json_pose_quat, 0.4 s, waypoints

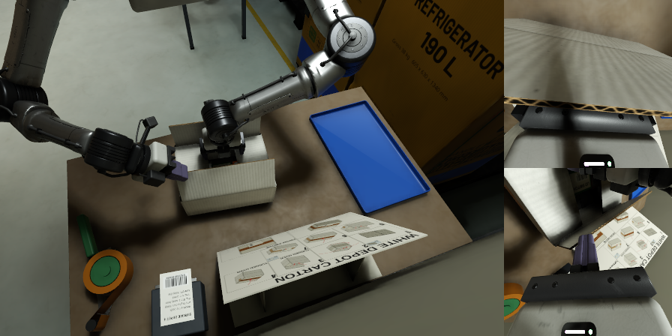R 465 -145 210, 10 66 -74, 10 73 67, 0. L 379 -22 126, -17 3 -98, 15 99 0, 94. Base. Camera 820 -102 808, -46 18 -87, 33 94 2
{"right": {"position": [0.465, -0.145, 0.210], "rotation": [0.031, 0.063, 0.931, 0.359], "gripper": 0.000}, "left": {"position": [0.379, -0.022, 0.126], "rotation": [0.088, -0.075, -0.993, -0.007], "gripper": 0.094}, "base": [0.000, 0.000, 0.000]}

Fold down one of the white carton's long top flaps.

{"right": {"position": [0.426, -0.140, 0.169], "rotation": [0.024, 0.066, 0.931, 0.357]}, "left": {"position": [0.379, -0.022, 0.124], "rotation": [0.089, -0.072, -0.993, -0.007]}}
